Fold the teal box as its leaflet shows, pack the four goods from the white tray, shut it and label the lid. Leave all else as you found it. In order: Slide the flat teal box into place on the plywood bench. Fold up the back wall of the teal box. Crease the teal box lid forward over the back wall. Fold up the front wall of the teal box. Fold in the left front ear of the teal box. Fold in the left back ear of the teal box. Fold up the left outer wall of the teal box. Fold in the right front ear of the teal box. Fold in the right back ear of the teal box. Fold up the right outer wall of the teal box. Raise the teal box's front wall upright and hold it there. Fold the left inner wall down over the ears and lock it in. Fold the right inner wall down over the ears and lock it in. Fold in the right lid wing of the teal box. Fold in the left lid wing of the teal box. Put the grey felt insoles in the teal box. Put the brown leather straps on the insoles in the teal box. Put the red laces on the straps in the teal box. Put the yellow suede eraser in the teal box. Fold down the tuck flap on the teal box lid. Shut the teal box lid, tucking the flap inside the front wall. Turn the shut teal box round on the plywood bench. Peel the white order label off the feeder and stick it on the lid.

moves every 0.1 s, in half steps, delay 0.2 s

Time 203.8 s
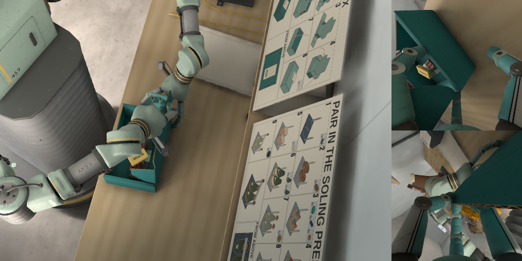C570 R489828381541561567411543516000t500489646i503505646m494502645e404794305 L487885402461585465534549580111t500564647i555468647m445468647e495818489

R468508504489500446500i472480472 Li496508500
R467510506489500446500
R463516507490500451500
R458520509493500454500e463538474 Li496508501
R455528510493500458500e464582472
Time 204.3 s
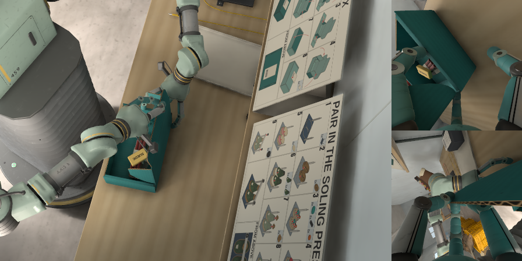C570 R485829381560548564431571512001t500487647i501505645m493501645e395794299 L487885402461585465534549581111t500564647i555468646m445468647e495818489

R455536510494500461500e463624474 Le501504498
R459546510493502465500
R465554507494502467500t500529481i474482474
R474562507493504469500
R481570503494504472500e464646509 Li497507502
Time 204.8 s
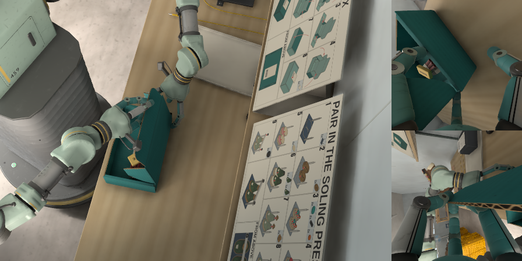C570 R476833383570532563453588508001t500485648i500501644m492497644e388811294 L487885402461585465534549581110t500564647i555469646m445468647e495818489

R491572501495504474500m532489474e465642518 Li497507502
R496564500495504474500e466630525
R496550499e472598521
R498534499497502490500t500528482
hold
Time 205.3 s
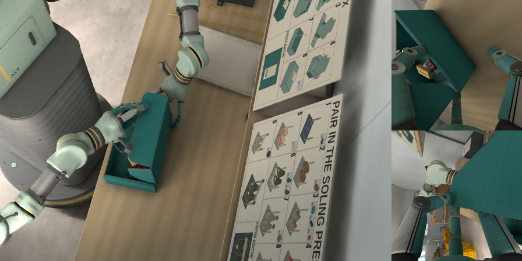C570 R474843384576520562470595505000t500487646i503500645m494501645e381835296 L487885402461585465534549580111t500564647i555468647m445468647e495818489

Li496507501
hold
hold
R496514499502502512500t500517491i481490486m519490486e499504502
R489522500504502521500t500503499i496498498m504498498e499504502
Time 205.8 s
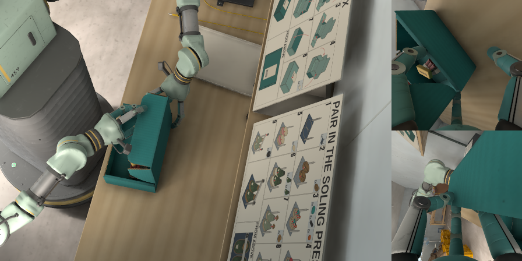C570 R474845384576518562473596505000t500487646i504500645m494502645e380839297 L487885402461585465534549580111t500564647i555469647m445468647e495818489

R482530501506502528500t500499500i501501500m499500500e498498499
R480534503506502533500t500498500i501501500m498501500
R488534504504506538500t500498499i502502499m496501499
R497534501502508544500t500497499i506505500m492503500
R506534502502512548500t500488498i516511500m483509500
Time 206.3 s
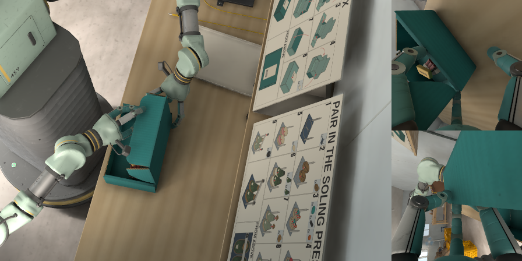C570 R471849384574527562459591508007t500481648i506501646m492505646e380839297 L487885402461585465534549580111t500564647i555469647m445468647e495818489

R509534499499514549500t500478498i523515502m477513501 Li496506500
R506526500496518552500t500469496i526516501m476515501
R501516503492522553500t500473496i520513501m482511501
R494490504485522552500t500481496e573410512
R489466506481522553500i506504500m495503500
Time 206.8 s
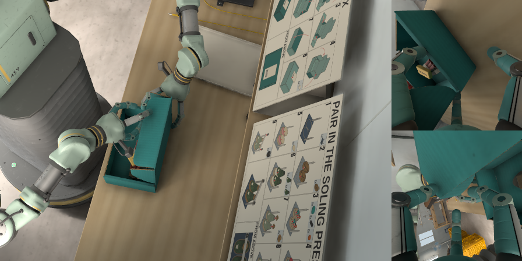C570 R472855384567550555435575512070t500447644i533519647m466519647e388832298 L487885402461585465534549581111t500564647i555468646m445468647e495818489

R484448507477522551500t500499501
R479440509475524552500t500504502 Li495507502
R478436511472526549500t500507503
R480434511470524548500t500509503
R494434509469522546500t500509502
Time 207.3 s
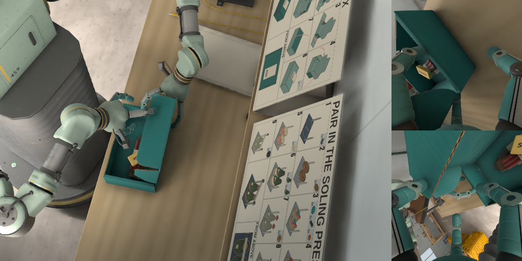C570 R469848385554576537416552515082t500442644i538522647m461522647e403809303 L487885402461585465534549581111t500564647i555468646m445468647e495818489

R509434504467518545500t500508502
R522432500468514543500t500506501
R528430500466512542500t500505501
R530430501466512540500
R532432500467512539500t500501500
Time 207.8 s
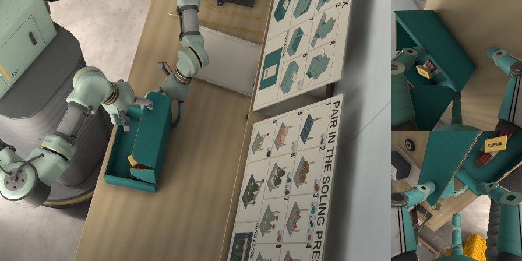C570 R470836385532594513406530517075t500453647i538522647m461522647e415784318 L487885402461585465534549580111t500564647i555468647m445468647e495818489

R540448497478508532500t500501500
R551466492490504526500
R564484487497502523500 Li495508501
R574492482502500522500
R573496484503500520500
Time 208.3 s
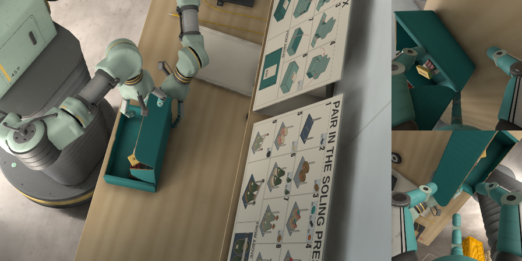C570 R478828384511599498402511518074t500455647i538522647m461522647e422771335 L487885402461585465534549580111t500564647i555468647m445468647e495818489

R564496487504500517500
R542496491
hold
hold
Li495509501
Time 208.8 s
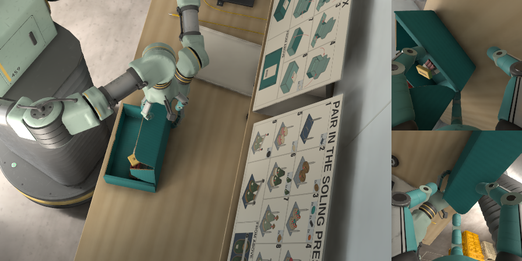C570 R489827382500600500402500519074t500455647i538522647m461522647e428772347 L487885402461585465534549580111t500564647i555468646m445468647e495818489

R496498499500500500500
hold
hold
R487516501 L509502504497520501500
R475536503 L521502506492538503500
R459552505 L528504505488550497500
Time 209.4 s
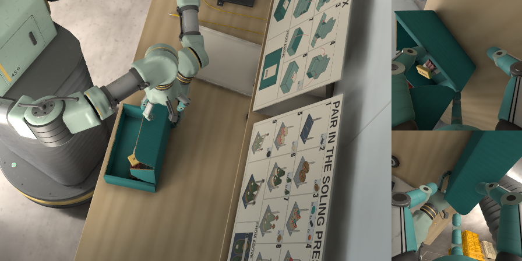C570 R489827382500600500402500519074t500455647i538522647m461522647e428772347 L487885402460585465535549580111t500564647i555468646m445468647e495818489

R448558507 L527506502486552488500i495505501
R440560510 L522508498486548477500i502495500
R435560512 L518510499487544469500i504493499
R436566513 L518512499487540467500i504493499
R442570511 L518514499488538465500
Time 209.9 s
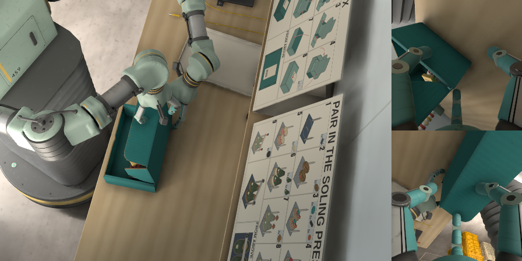C570 R481838383500600500402500519074t500455647i538522647m461522647e426777338 L493887403457586472561551561108t500564647i552472647m445468647e496818484

R446574511m500501500 L519516497487538467500
R449578509501500498500 L517516496489536468500
R449580509497500490500 L512510498492526477500
R448578507496500479500
R447576509494500467500
